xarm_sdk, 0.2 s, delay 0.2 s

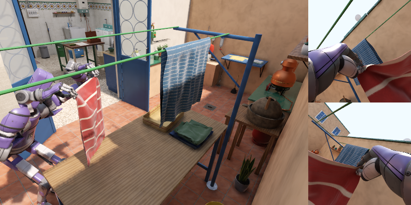R 595 -117 542, 74 38 -56, 50 26 83, 0, tips 17 49 121, 23 56 125, 4 53 124, -12 51 122. L 561 161 541, 81 -19 -56, -55 12 -83, 0, tips 18 -48 122, 22 -57 126, 5 -51 122, -13 -50 121. Base. Camera 1176 -836 995, -18 85 -50, 97 22 4
right.set_servo_cartesian([595.3, -116.7, 541.7, 123.9, 0.2, 117.0])
right.set_gripper_position(0)
right.move_thumb(17.4, 49.0, 120.6)
right.move_index(22.9, 56.4, 125.2)
right.move_middle(4.4, 53.1, 123.8)
right.move_ring(-12.2, 50.7, 121.6)
left.set_servo_cartesian([561.3, 160.7, 541.2, -123.9, -0.4, -102.9])
left.set_gripper_position(0)
left.move_thumb(17.7, -47.6, 121.5)
left.move_index(22.1, -57.4, 125.5)
left.move_middle(5.0, -50.6, 122.5)
left.move_ring(-12.5, -50.4, 121.5)
base.move(0.0, 0.0, 0.0)

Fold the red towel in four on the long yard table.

right.set_servo_cartesian([607.5, -116.4, 531.9, 123.9, 0.2, 117.1])
right.move_thumb(20.7, 76.7, 102.9)
right.move_index(19.0, 33.3, 114.0)
right.move_middle(4.8, 44.7, 119.0)
right.move_ring(-12.2, 51.1, 121.7)
left.set_servo_cartesian([573.3, 162.7, 530.7, -124.2, -0.4, -102.9])
left.move_thumb(20.4, -77.8, 102.4)
left.move_index(19.3, -33.3, 113.9)
left.move_middle(4.9, -45.1, 119.6)
base.move(0.2, 0.1, 0.0)
